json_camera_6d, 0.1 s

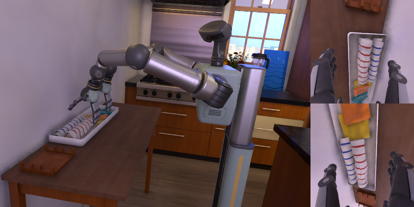R -346 2 1341, -38 88 29, 92 40 -2, 126, tips 0 -76 145, 23 74 147, 0 74 147, -23 74 147. L -371 52 1153, -39 87 29, -91 -41 3, 126, tips 0 75 145, 23 -74 147, 0 -74 147, -23 -74 147. Base. Camera 545, 8 -96 -27
{"right": {"position": [-0.346, 0.002, 1.341], "rotation": [0.136, -0.257, 0.957, 0.916, 0.401, -0.023], "gripper": 0.126, "thumb": [0.000, -0.076, 0.145], "index": [0.023, 0.074, 0.147], "middle": [0.000, 0.074, 0.147], "ring": [-0.023, 0.074, 0.147]}, "left": {"position": [-0.371, 0.052, 1.153], "rotation": [-0.147, 0.255, -0.956, -0.910, -0.413, 0.030], "gripper": 0.126, "thumb": [0.000, 0.075, 0.145], "index": [0.023, -0.074, 0.147], "middle": [0.000, -0.074, 0.147], "ring": [-0.023, -0.074, 0.147]}, "base": [0.000, 0.000, 0.000]}

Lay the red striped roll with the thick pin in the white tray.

{"right": {"position": [-0.303, -0.009, 1.346], "rotation": [0.136, -0.259, 0.956, 0.929, 0.368, -0.033], "gripper": 0.126, "thumb": [0.000, -0.076, 0.145], "index": [0.023, 0.074, 0.146], "middle": [0.000, 0.074, 0.146], "ring": [-0.023, 0.074, 0.146]}, "left": {"position": [-0.331, 0.047, 1.139], "rotation": [-0.147, 0.256, -0.955, -0.924, -0.381, 0.040], "gripper": 0.126, "thumb": [0.000, 0.075, 0.145], "index": [0.023, -0.074, 0.147], "middle": [0.000, -0.074, 0.147], "ring": [-0.023, -0.074, 0.147]}, "base": [0.000, 0.000, 0.000]}
